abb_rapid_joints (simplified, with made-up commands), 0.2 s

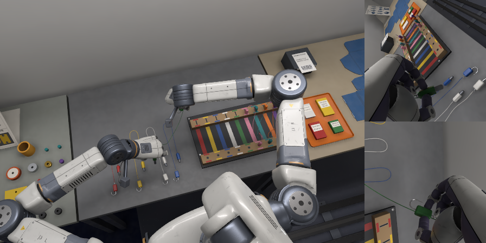R joints 95 29 -102 101 63 -76 33, 568 -110 967, 0 -48 -88, 80 53 -29, 4, tips 17 33 106, 18 60 108, 7 44 67, -10 42 60, -22 41 54. L joints 76 52 -85 126 89 -49 -34, 408 59 969, 22 -10 -97, 17 98 -7, 2, tips 18 -33 107, 19 -57 108, 7 -44 67, -10 -42 59, -22 -40 54. Torso joints 707. Base. Camera 44 86 1936, 43 -16 -89, -34 -94 0
T_ROB_R: MoveAbsJ [94.8,29.5,-101.8,101.4,63.1,-75.7,33.1], v10, fine, tool0;
T_ROB_R: g_MoveTo 4.1;
T_ROB_R: Set_thumb [17.5,32.9,105.6];
T_ROB_R: Set_index [18.2,60.0,107.5];
T_ROB_R: Set_middle [6.7,44.1,66.5];
T_ROB_R: Set_ring [-9.9,41.7,59.6];
T_ROB_R: Set_little [-21.6,40.7,54.0];
T_ROB_L: MoveAbsJ [76.4,52.1,-85.0,126.0,89.4,-48.5,-34.1], v10, fine, tool0;
T_ROB_L: g_MoveTo 2.4;
T_ROB_L: Set_thumb [17.8,-33.4,106.6];
T_ROB_L: Set_index [19.0,-57.2,107.7];
T_ROB_L: Set_middle [6.6,-44.3,66.5];
T_ROB_L: Set_ring [-10.3,-41.6,59.3];
T_ROB_L: Set_little [-21.8,-40.3,54.1];
Set_torso [707.5];
Set_base [0.0,0.0,0.0];

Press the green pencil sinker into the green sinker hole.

T_ROB_R: MoveAbsJ [95.7,31.8,-104.9,104.3,56.5,-80.6,37.4], v200, fine, tool0;
T_ROB_R: g_MoveTo 1.5;
T_ROB_R: Set_thumb [16.9,33.8,104.8];
T_ROB_R: Set_index [18.4,57.2,106.3];
T_ROB_R: Set_middle [6.7,44.1,66.2];
T_ROB_R: Set_ring [-10.0,41.7,59.0];
T_ROB_R: Set_little [-21.1,40.7,53.7];
T_ROB_L: MoveAbsJ [74.6,44.9,-86.4,131.3,69.8,-46.2,-20.3], v300, fine, tool0;
T_ROB_L: g_MoveTo 0.0;
T_ROB_L: Set_thumb [17.8,-37.7,104.8];
T_ROB_L: Set_index [19.2,-53.6,105.9];
T_ROB_L: Set_middle [6.6,-44.3,64.5];
T_ROB_L: Set_ring [-10.3,-42.1,57.8];
T_ROB_L: Set_little [-20.8,-41.2,52.6];
Set_base [0.0,0.2,0.0];
